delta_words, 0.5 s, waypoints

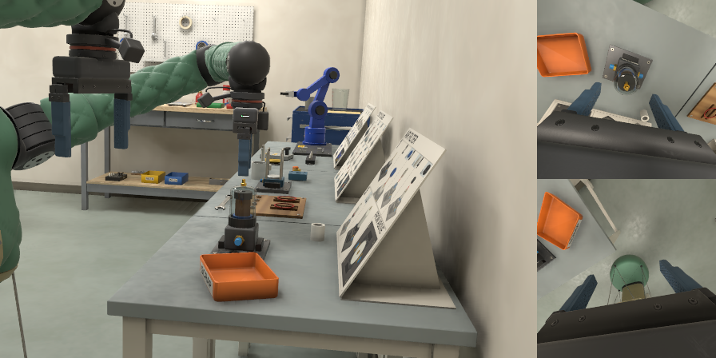R -246 107 824, 0 100 0, -41 0 -91, 110. L -41 184 1174, 0 100 0, 1 0 100, 85. Camera 1166, 1 17 98, 100 -5 0

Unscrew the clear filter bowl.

R up 1 L left 1 down 1 cw 3
